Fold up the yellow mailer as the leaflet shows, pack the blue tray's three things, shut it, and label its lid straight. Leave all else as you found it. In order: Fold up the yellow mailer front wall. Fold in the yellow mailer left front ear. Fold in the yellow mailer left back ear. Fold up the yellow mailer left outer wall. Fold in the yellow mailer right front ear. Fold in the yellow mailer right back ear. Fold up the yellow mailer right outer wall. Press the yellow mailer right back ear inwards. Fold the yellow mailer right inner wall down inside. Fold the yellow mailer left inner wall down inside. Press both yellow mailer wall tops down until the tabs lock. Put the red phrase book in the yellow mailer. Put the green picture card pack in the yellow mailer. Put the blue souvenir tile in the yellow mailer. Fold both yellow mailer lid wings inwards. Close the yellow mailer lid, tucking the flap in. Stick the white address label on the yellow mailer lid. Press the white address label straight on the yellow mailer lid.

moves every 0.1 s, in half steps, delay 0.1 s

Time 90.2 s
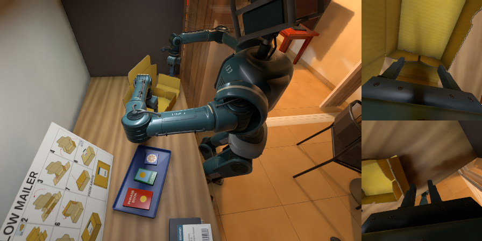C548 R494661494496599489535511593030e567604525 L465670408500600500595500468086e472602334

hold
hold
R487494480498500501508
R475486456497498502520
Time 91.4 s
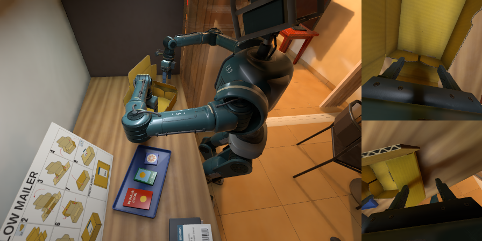C548 R485659472493598481534520592069e555607519 L465670408500600500595500468086e472602334

R486550468496500501500
R490554480500502503500
R490538493507504512500
R487522500517504520487
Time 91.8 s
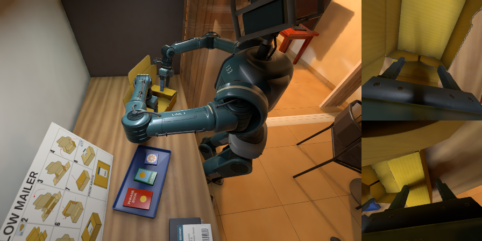C548 R483668465491597478534524591069e551611516 L465670408500600500595500468086e472603334

R488524497527504517500
R486536491536504508481 L500512500500498500464
R489542496537502503500 L502496499
R493542508537500503483 L502478499
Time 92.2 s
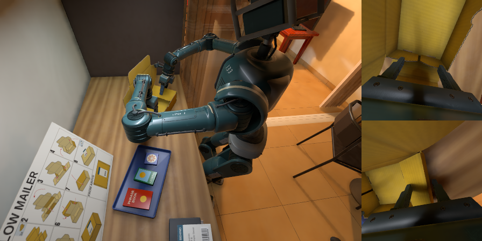C548 R480674463480598497534510593047e548612514 L465670408500600500595500468086e472603334

R500536520538500507500 L500464500500500500500
R503530528536498511479 L501456502
R500524527527498517500 L500458500
R498518524518498524500e510502507 L498458501e499474498
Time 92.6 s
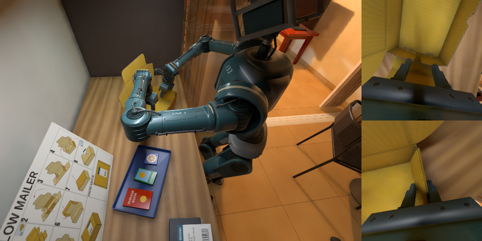C548 R479680466474594522534487593026e543613509 L465663408500600500595500468050e472600334

R497514517510498517500 L498458501
R500510513502500506490 L500462500
R499506506492502503500 L498478501
R500504503486502505492
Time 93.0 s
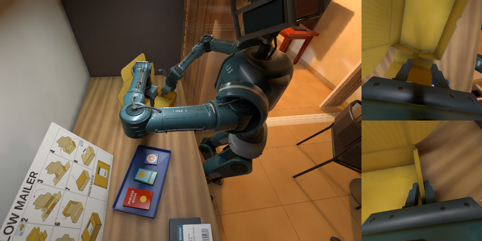C548 R479681469462588526534487593015e545613511 L465654408500600500595500468050e472595333

R500502500488500504493
R500502500492500503495 L500500500
R498502497496500501495 L500500500
R499500498498500501500
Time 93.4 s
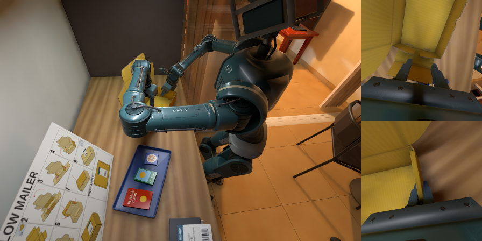C548 R479681469458589517535499594009e550614514 L465653408500600500595500468050e472594333

hold
hold
hold
hold
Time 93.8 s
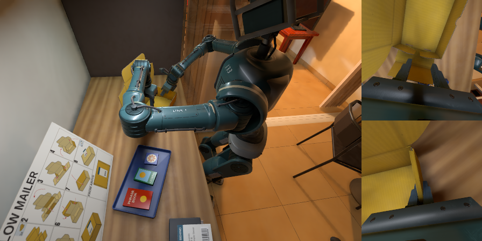C548 R479681468458589516535499594008e550614514 L465653408500600500595500468050e472594333

hold
R502500499 L502498499
hold
hold
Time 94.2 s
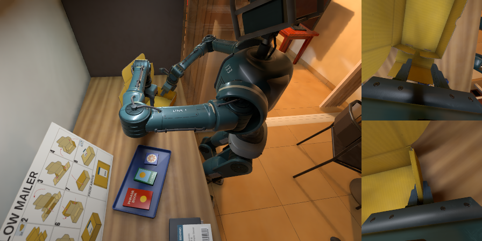C548 R479681468458589516535499594008e550614514 L465653408500600500595500468050e472594333

hold
R497500485498492501500 L510500483502484499480
R493500470498482501500 L521498465502468499500
R493500463500478500500 L524496458500464497500
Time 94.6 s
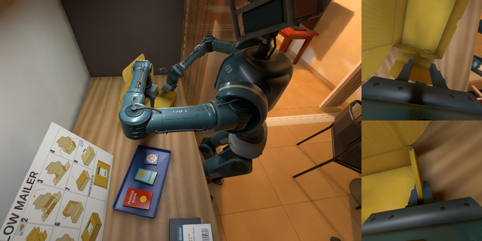C548 R478681466457589514531500595008e550614514 L466653406500600501597500476039e473594331

R493500463500480500500 L524496458500462497500
R493500463498480501500 L523496461500462497500
R493500463498480501500 L525496459500462497500
R493500463498480501500e484496489 L524498458500464497500
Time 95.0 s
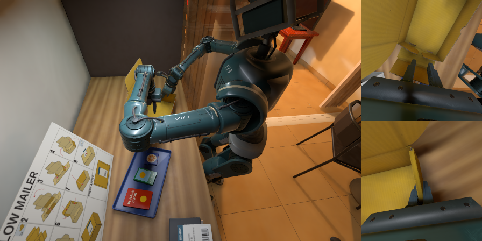C548 R477681458455589507515500599008e547614512 L472652397502600502600498505030e475595322

R493500463498480501500e483496487 L522498459500464497500
R495500476e490498493 L522496459502462499500
R498500491500496500500 L522494459502462499500e524490455
L519492459500464497500
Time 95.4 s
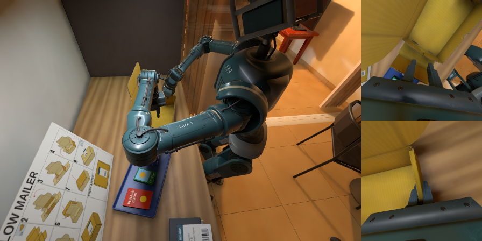C548 R476681452455589502504499600008e544614510 L477651388502600504594497533030e479595311

L514490458500464497500
L511488457502462496500
L507484455502462496500
L502482456500464497500
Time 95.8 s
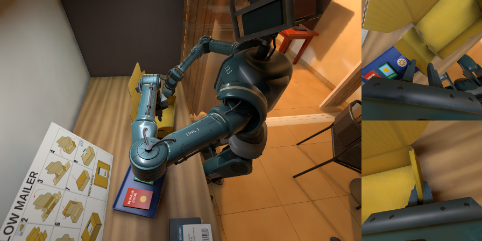C548 R476681452455589502503499600008e543614510 L480648378503600506581494558030e486594301

L499482458500464497500
L495482459502464499500
L492486459502462499500
L493500460500462497500
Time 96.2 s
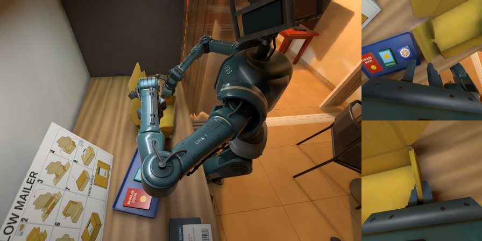C548 R476681452455589502504499600008e543614510 L479644369502600508562492578030e493593292

L495518466500464497500
L497534480500464497500
L497542492500464497500
L499546498500462497500
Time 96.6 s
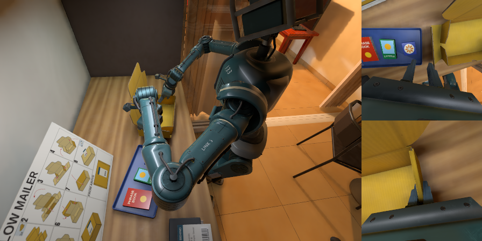C548 R476681452455589502504499600008e543614510 L478649363502600509537490592030e500595286

L500546503502462499500
L501546504502464499500e500504500
L500542503502468499500e498502501
L498526501500480500500
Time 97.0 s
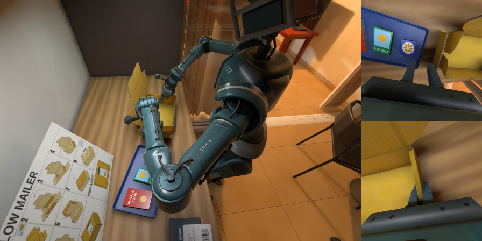C548 R476681452455589502504499600008e543614510 L478659363501599511510489599030e500597286

L498510501500492500500
hold
hold
hold
L499496516503500500510
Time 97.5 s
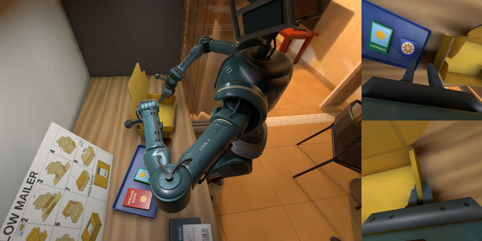C548 R476681452455589502504499600008e543614510 L478661363501599511503489599030e500597286

L497490532503500500523
L498482544504500499500
L501478552507500500525
L502484556508500501500
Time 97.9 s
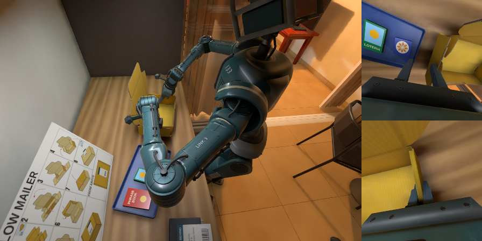C548 R476681452455589502504499600008e543614510 L477659369501599513503487599049e496597290

L502494560510500500512
L502504563509500498500
L502512563507500500500
L501526559508500501500
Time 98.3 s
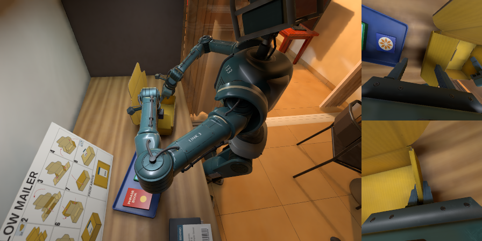C548 R476681452455589502504499600008e543614510 L478658382501598519503481598070e489598297

L501540552507500500500
L501554539e479520533
L499558526501500502497e484516529
L494538512496498515500e488508521
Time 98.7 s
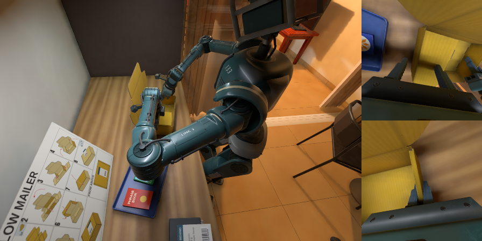C548 R476681452455589502503499600008e543613510 L478666394501597524503476597070e483602306

L491520504492494526489e488504524
L490522510482494526500e477510549
L492534513471498521486e467514577
L493540508467498519500
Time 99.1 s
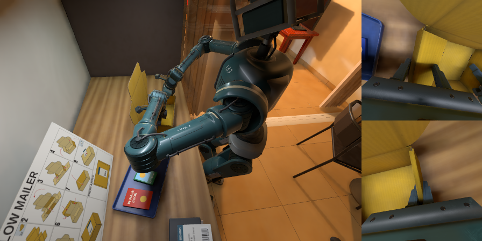C548 R476681452455589503504499600008e543613509 L477672396487598517504483599056e479604313

L493540498467500519482
L492540486468502521500
L490534480474502522478
L487528480483502527500
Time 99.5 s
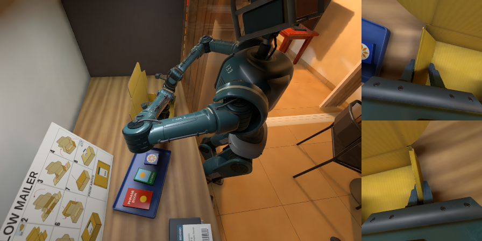C548 R476681453455589503504499600008e544613510 L476679395471596493504509599034e474606329

L487518485494504529490
L490512493500502520490
L494508495502498506500
L498506497508498501500
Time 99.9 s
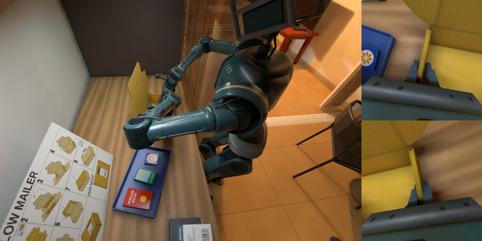C548 R476681453455589503504499600008e544613510 L474681392455588489505515599019e474608331

L498502501516498501492e505496476
L497502502514498499493
L498502504510498500494
L500502503504498499495
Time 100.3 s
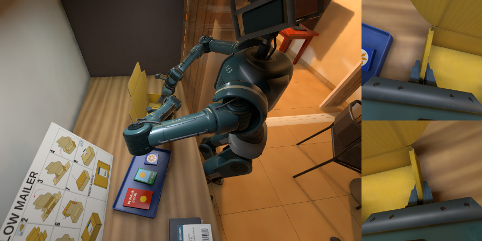C548 R475681453455589503504499600008e544613510 L474681393455589500505503600010e475607325

L500502503500498500500
hold
hold
R501500502497500500510 L498500497500498500510
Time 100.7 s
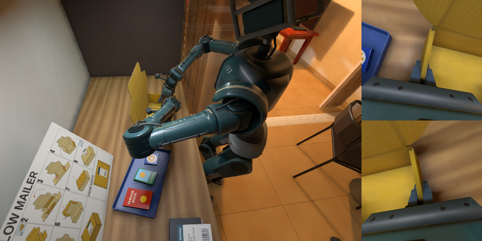C548 R475681453455589503504499600008e544613510 L474681393455589502505500600009e475608324

R502500509498500501506 L497500492498498501505
R497506512502498509500 L493506490497498510500
R493512508503498515500 L492512493496500515500
R494516509506502511500 L494518492494498512500
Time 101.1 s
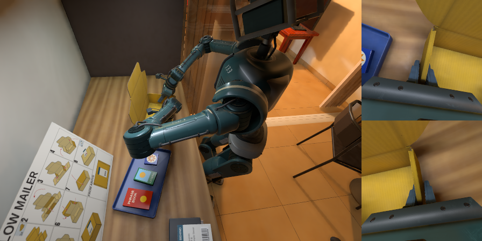C548 R475681453451587502503499600015e545614511 L473682392451587502505500600014e475608324

R497520510507502502500 L496520491492498503500
R498522511507500500500 L498522491493498500500
R498526511507500500500 L497528490492498499500
R500530513509502498500 L497532490490498500500
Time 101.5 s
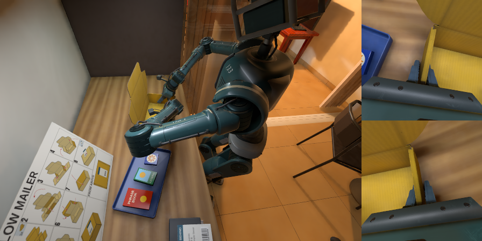C548 R475683453448585504503496600015e545616510 L472683392447585500505503600015e475610326

R500536513509502498500 L496536488488498501500
L496536488
R500534513
hold
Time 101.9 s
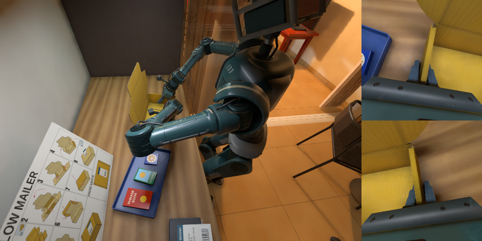C548 R475683454448585505502495600016e544616509 L473684392449586499506504600015e475610327

R500530513506504501508 L494530489492496503509
R499516508500504500500 L495516494497496502500
R498502501496504501516 L494502499502496503519
R499490496493502500500 L496490505507496502500e499492498
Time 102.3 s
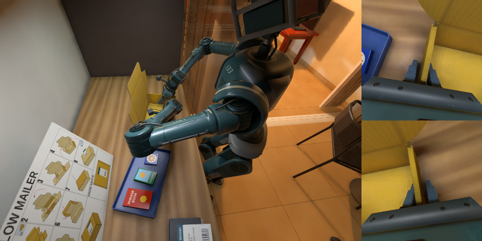C548 R475683454450587505503496600028e544616510 L473684392451587499505504600028e475610326

R501482492494500495511 L499482508506498498511
R502474493498500494500 L503474508502500493500
R502470496499500496500e493474500 L505472504501500494500
R502478499499500496500 L503480500
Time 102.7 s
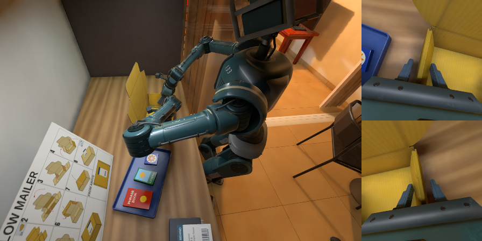C548 R475679452453588502503500600044e544614510 L473680394454589502504500600044e475608325

R501490502 L500490500499500498500
R501498502 L500496500
hold
hold
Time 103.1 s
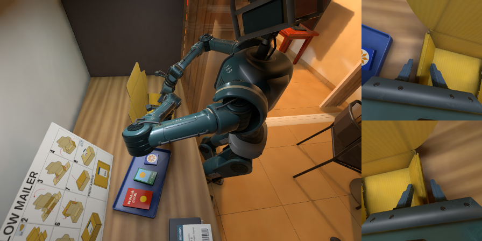C548 R476677452455589501503500600044e544611510 L473677394455589502504500600044e475606324

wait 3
R500502500
hold
hold
R496516491507502500500 L498508507497500500500
R493526483512504499500 L495514514494500499500
R495520486 L493518515493500500500
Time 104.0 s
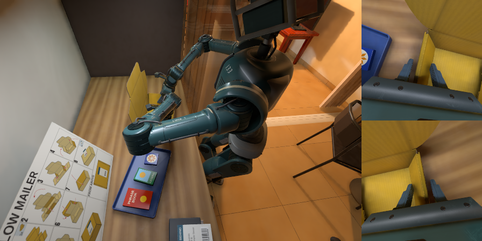C548 R475679451455589505504497600044e542612509 L473678395455589501504501600044e475606325

R497510500504500499472 L494516512491500502472
R500510520514500499500 L497516490483502500500
R502512533522500499490 L497514470477502499490
R502510526516500498490 L498512474484500499490
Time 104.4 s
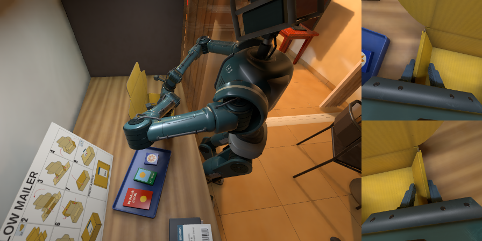C548 R475681452455589511505490599032e540613506 L472681395454589493506510599033e474607331

R502510523506502498490 L499510481493496500475
R501508519496504498490 L498506484504496499500
R501504514489502498490 L499506488512498499490
R501502512490502500490 L498506491509498498490
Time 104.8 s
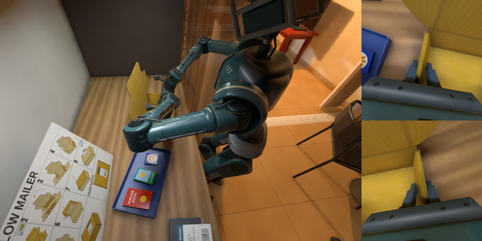C548 R475681452455589508504493600024e541613507 L472681394455589498506506600021e474607329

R500500510493502500490 L498504491504496499490
R498500511497502500490 L498504491500496500490e500496497
R500498507500502500491 L497504492498498501491
R500498507503502500492 L498504494496498501492
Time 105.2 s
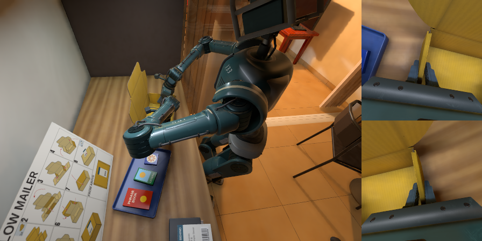C548 R475681453455589501505501600014e544614510 L472681394455589504506499600014e475608324

R500500503503500500493 L498502494496498501494
R500500500502500499495 L498502497497498500494
R500498500500500500495 L499502498498498501495
hold
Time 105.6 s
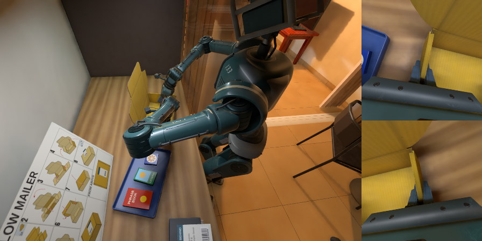C548 R475681454455589503505499600009e544614510 L472681394455589503505499600009e475607324

hold
hold
hold
R501500504497500500510 L496500495498498501510
R500502510498500501506 L497500492498498501505
